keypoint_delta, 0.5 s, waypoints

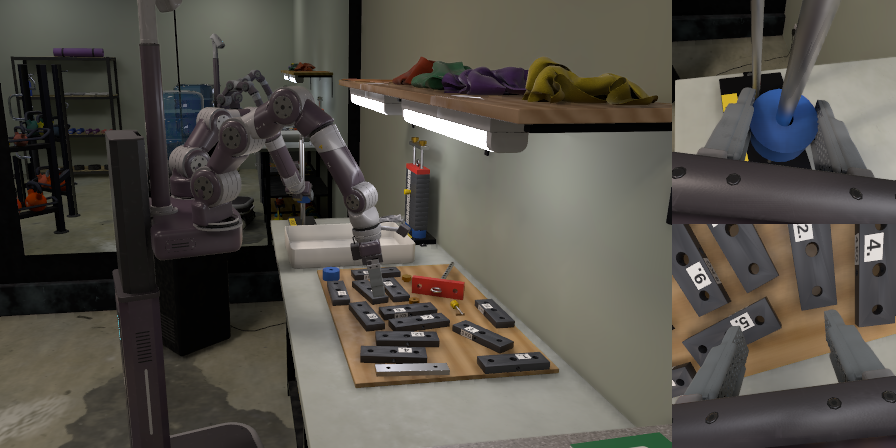R 103 520 1350, 20 98 0, -1 1 -100, 70. L -128 519 2357, 17 50 85, 98 1 -20, 51. Base. Camera 662, 0 26 97, 100 0 0

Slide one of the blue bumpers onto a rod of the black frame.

R501500500500500501500501501 L501591498489502502507502498 B500500500
